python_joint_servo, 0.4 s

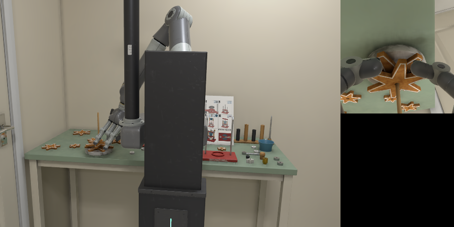R joints -1 38 48 134 -69 17 -65, 327 346 67, 0 31 -95, -95 29 10, 36, tips 0 -32 158, 30 109 169, 0 28 160, -30 107 170. Torso joints 837. Base. Camera -1032 -82 491, 98 10 -19, 11 -99 2
arm.servo_j([-0.012, 0.657, 0.834, 2.345, -1.206, 0.290, -1.126])
arm.gripper.move(0.036)
arm.move_thumb(0.000, -0.032, 0.158)
arm.move_index(0.030, 0.109, 0.169)
arm.move_middle(0.000, 0.028, 0.160)
arm.move_ring(-0.030, 0.107, 0.170)
torso.move(0.837)
base.move(0.000, 0.000, 0.000)

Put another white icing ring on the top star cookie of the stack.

arm.servo_j([0.336, 0.802, 0.982, 2.396, -1.221, 0.342, -1.651])
arm.gripper.move(0.040)
arm.move_thumb(0.000, -0.033, 0.158)
arm.move_index(0.030, 0.123, 0.158)
arm.move_middle(0.000, 0.030, 0.160)
arm.move_ring(-0.030, 0.124, 0.158)
base.move(0.000, 0.000, 0.001)
